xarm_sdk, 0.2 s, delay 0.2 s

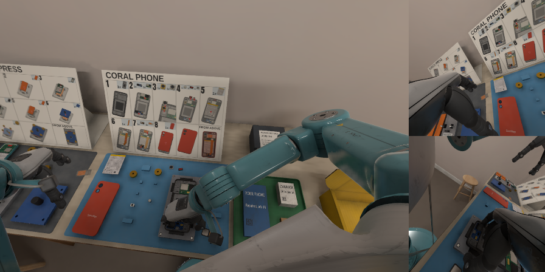R 254 -23 26, -20 -1 -98, 52 84 -12, 38, tips 15 9 115, 15 82 116, 6 44 75. L 425 211 188, 0 0 -100, -100 0 0, 96, tips 15 12 123, 21 -106 124, 4 -106 125. Base. Head -23 52. Camera 126 -30 588, 57 -24 -78, -39 -92 0
right.set_servo_cartesian([253.7, -23.1, 26.3, -173.0, -9.4, 147.2])
right.set_gripper_position(340)
right.move_thumb(15.3, 9.3, 115.5)
right.move_index(15.5, 81.7, 116.3)
right.move_middle(6.3, 43.8, 74.5)
left.set_servo_cartesian([425.2, 211.2, 187.7, -180.0, 0.0, -90.0])
left.set_gripper_position(850)
left.move_thumb(15.1, 12.0, 123.1)
left.move_index(21.2, -105.7, 124.2)
left.move_middle(4.1, -106.2, 125.3)
base.move(0.0, 0.0, 0.0)
head.move(-22.9, 51.6)

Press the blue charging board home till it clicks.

right.set_servo_cartesian([253.5, -25.3, 34.4, -171.0, -9.1, 146.9])
right.set_gripper_position(413)
right.move_thumb(15.4, 9.3, 115.1)
right.move_index(15.3, 99.1, 118.2)
right.move_middle(6.3, 43.8, 74.8)
left.set_servo_cartesian([425.8, 211.7, 187.5, -180.0, 0.0, -90.0])
